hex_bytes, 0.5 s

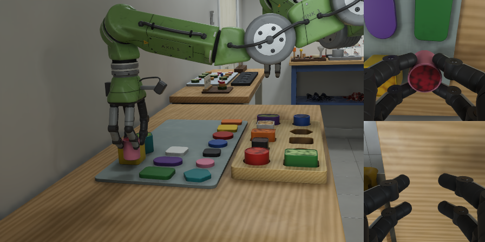R 318 203 1472, 0 100 0, -27 0 -96, 31, tips 18 -24 147, 18 24 146, -18 24 146, -18 -24 146. L -129 260 882, -1 100 0, -27 0 -96, 16, tips 19 16 146, 18 -16 146, -18 -15 145, -18 16 146. Base. Camera 342, -1 24 97, 100 5 0

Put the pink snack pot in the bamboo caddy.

8057FF7FF800800800BEE800800800800800800800800800800800800D5D5FF7207FA7F47FEFF08007E07F080082B7E88008317E28007D27E8800800800
